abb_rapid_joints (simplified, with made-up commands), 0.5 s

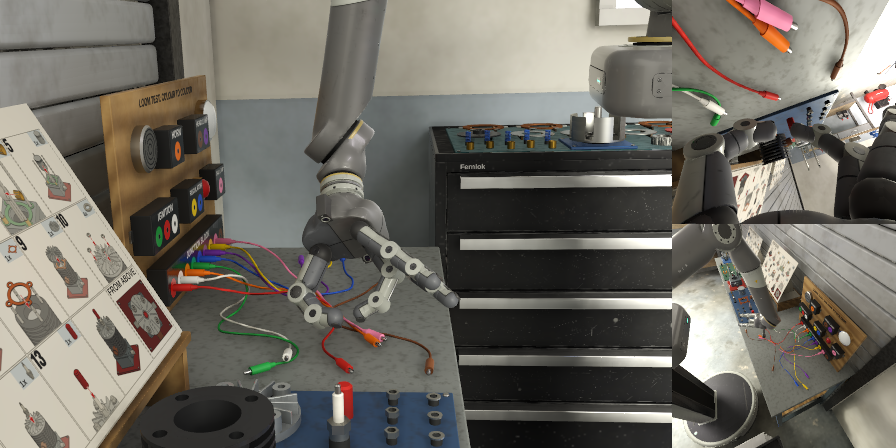R joints -19 61 -10 110 -80 -63 -34, 467 262 63, -18 68 -72, -94 10 32, 16, tips 0 -21 158, 30 124 157, 0 18 160, -30 124 157. Torso joints 901. Base. Camera 275 1131 411, 22 -94 -24, -97 -22 -3
MoveAbsJ [-18.8,61.5,-10.4,109.6,-80.4,-63.3,-34.0], v10, fine, tool0;
g_MoveTo 15.9;
Set_thumb [0.0,-21.1,157.9];
Set_index [30.3,124.3,157.2];
Set_middle [0.0,18.1,160.0];
Set_ring [-30.3,124.5,157.3];
Set_torso [901.3];
Set_base [0.0,0.0,0.0];

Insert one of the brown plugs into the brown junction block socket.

MoveAbsJ [-23.9,55.0,-9.4,129.0,-62.7,-58.1,-65.5], v200, fine, tool0;
g_MoveTo 15.7;
Set_thumb [0.0,-21.7,158.6];
Set_index [30.3,124.4,157.1];
Set_middle [0.0,17.7,160.0];
Set_ring [-30.3,124.4,157.3];
Set_base [0.2,0.0,0.0];
